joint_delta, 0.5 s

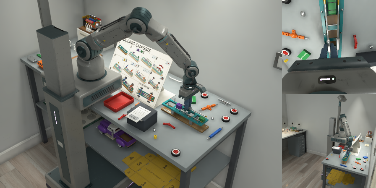R joints 83 50 24 96 -29 39 -132, 281 -500 77, 0 -2 -100, -100 3 0, 10. Torso joints 580. Base. Camera -931 -1278 1134, 61 56 -57, 68 -74 0

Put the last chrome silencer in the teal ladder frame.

R496512494498495490504497 B500500500
